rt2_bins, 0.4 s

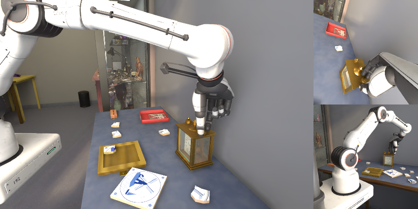R 764 75 157, -1 0 -100, 43 90 0, 26, tips 21 43 177, 33 90 178, 9 90 179, -14 57 94, -31 56 84. Base. Camera 627 -439 398, -4 95 -30, 100 4 -1

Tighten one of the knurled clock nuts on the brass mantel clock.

0 128 128 128 128 128 129 219 128 132 128 128 124 128 128 124 128 128 128 128 128 128 128 128 128 128
